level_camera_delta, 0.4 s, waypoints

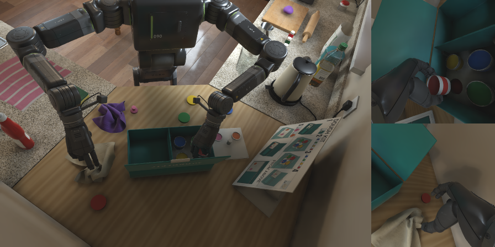R -229 806 352, 1 100 -1, 39 -1 -92, 74, tips 15 2 125, 24 91 126, 6 91 125, -10 40 66, -21 39 60. L 177 878 416, 23 95 -21, 67 0 74, 45, tips 15 -14 125, 23 -74 126, 6 -73 125, -10 -42 56, -22 -42 50. Base. Camera 988, 10 85 52, 99 -12 0

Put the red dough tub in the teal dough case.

R500500500500500500501i500499500m500499500r500500500l500500500 L500531500500500500485t501487498i499507499m500505499r500501501l500500500 B500500500
